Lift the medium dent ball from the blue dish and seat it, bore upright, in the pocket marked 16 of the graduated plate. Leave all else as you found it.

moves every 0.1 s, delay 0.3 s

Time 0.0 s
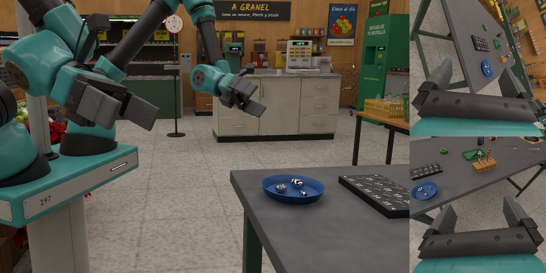C513 R475522369584536460466479409094 L536531484571528436465435432094

hold
L500500497502504497500
L499500493505509492495
L499500487509516486500
L498501481513523480496
L498502477515528475500
L497502476516530473496
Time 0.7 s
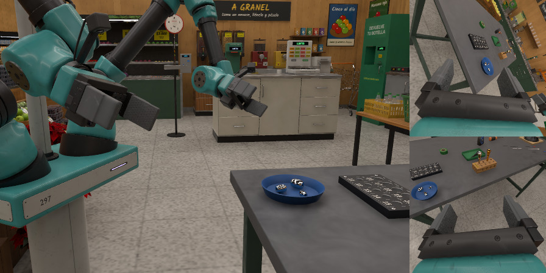C513 R475522369584536460466479409094 L536531482567526431453442433089

L497502475517531471500
L497503476517531470497
L497503477516531469500
L496504479515530469496
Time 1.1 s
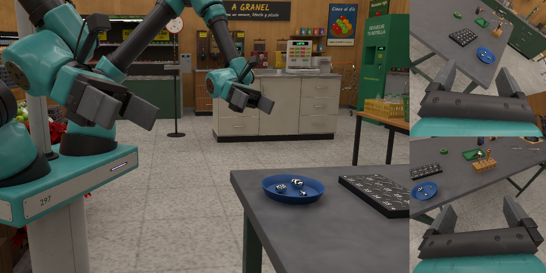C513 R475522369584536460466479409094 L534532472543523413414482453081

L497504479514530469500
L497504480514530469497
L497505480514531469500
L497505481513531468496
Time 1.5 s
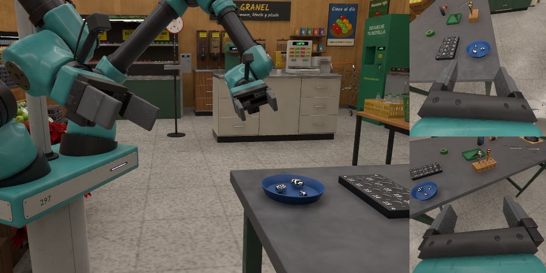C513 R475522369584536460466479409094 L533534463513532406406534499074

L498506481513531469500
L498506482513531470496
L499506482513533471500
L499506482512534471497
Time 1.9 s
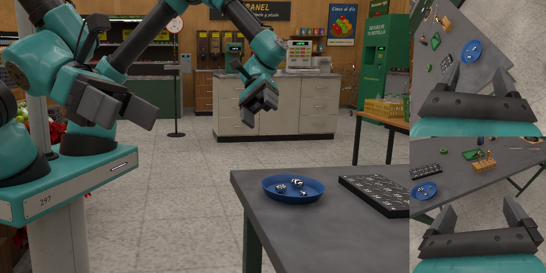C513 R475522369584536460466479409094 L532536454489550414443567546067

L499506482512534472500
L499507483513535473496
L501507483513535474500
L501507483514535475497
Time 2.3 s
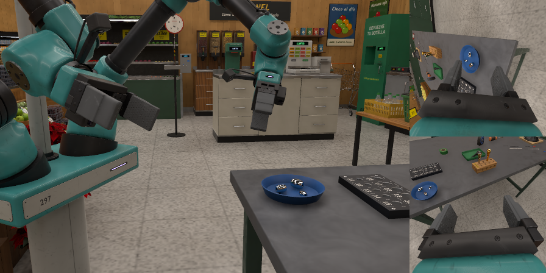C513 R475522369584536460466479409094 L532538446477572434506568573060

L501506483515536476500
L501507484516537477496
L502507484516536478500
L503507483517537479497
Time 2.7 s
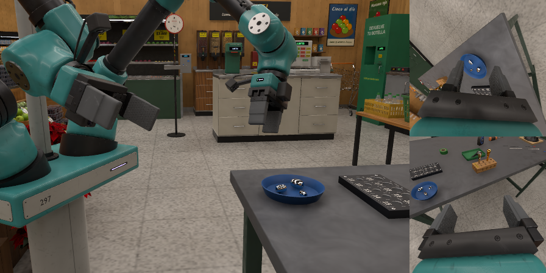C513 R475522369584536460466479409094 L532541439482591463566539564053

L503507484519537480500
L503507484520537481500
L503507484521536482500
L504508483522536482496
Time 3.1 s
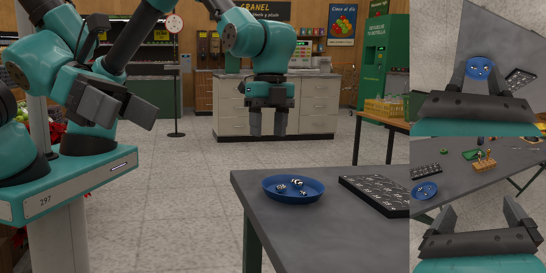C513 R475522369584536460466479409094 L534543431501600493598501520046

L504509483522536482500
L505509483523535482500
L505510484524535483500
L504512484525535483500
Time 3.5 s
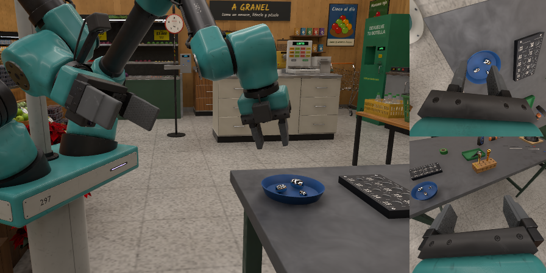C513 R475522369584536460466479409094 L536546423531594516589477461042

L504513486524532484500
L503514487523530485500
L503511491518524488500
L502509494513517492500
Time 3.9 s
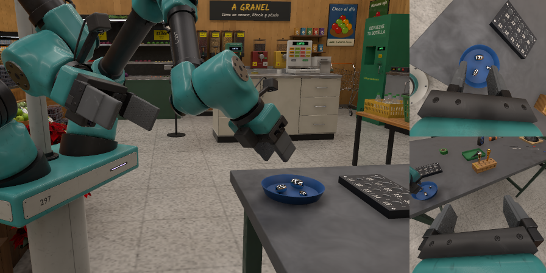C513 R475522369584536460466479409094 L538550416564574522550482415042

L501505497507510495500
hold
hold
L501501500500499500494
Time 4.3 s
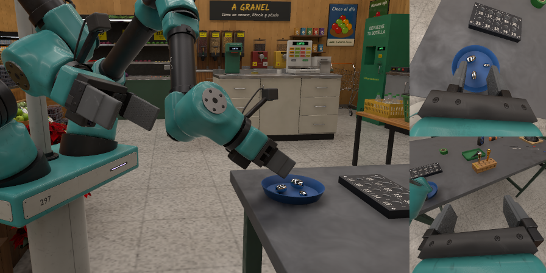C513 R475522369584536460466479409094 L538554412580558515518499402042

L502503501500497500500
L503505503500495500494
L504507503500494499494
L504508503500494499494
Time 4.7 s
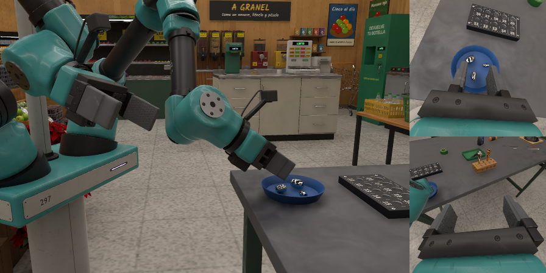C513 R475522369584536460466479409094 L539555412581557515518500402036

L503510502500496499494
L501510501500498499495
L501511500
L500511500
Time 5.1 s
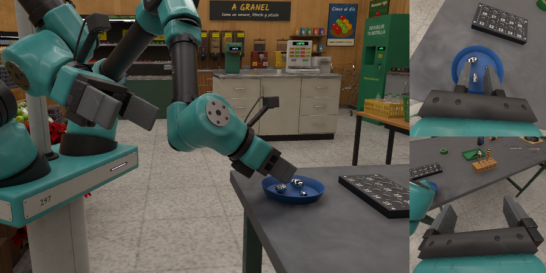C513 R475522369584536460466479409094 L540558413580556521526500403024

L500508500
L500504500
hold
hold
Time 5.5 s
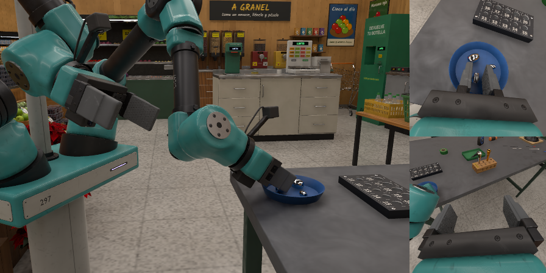C513 R475522369584536460466479409094 L540563413580556522527500404023

L500500500500500500494
hold
L500500500500500500494
L500500500500500500494
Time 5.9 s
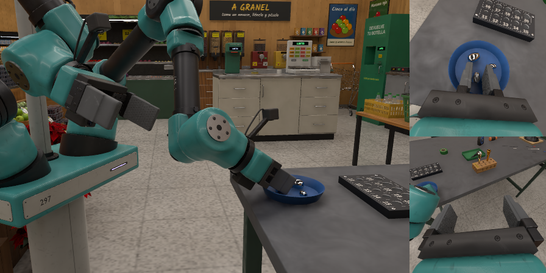C513 R475522369584536460466479409094 L541563413580556522527500404023

hold
hold
L500500500500500500494
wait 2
L500491500
L501482501499498501500
L505480502495493502500
